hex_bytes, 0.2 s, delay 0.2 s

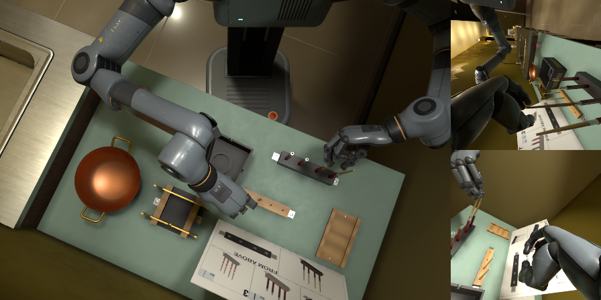R 26 872 26, 12 99 -9, 75 -14 -64, 4, tips 17 32 108, 25 60 109, 6 44 75, -13 40 67. L 280 895 115, -34 65 -68, 92 10 -37, 20, tips 17 -28 123, 25 -65 125, 6 -65 125, -13 -40 67. Base. Camera 1159, 0 99 16, 100 0 0

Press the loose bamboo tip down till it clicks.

800800800800800800F718008008008008008008008008008008008007AA8557BA7947F3855CA1800800800800800800800800800800800800800800800
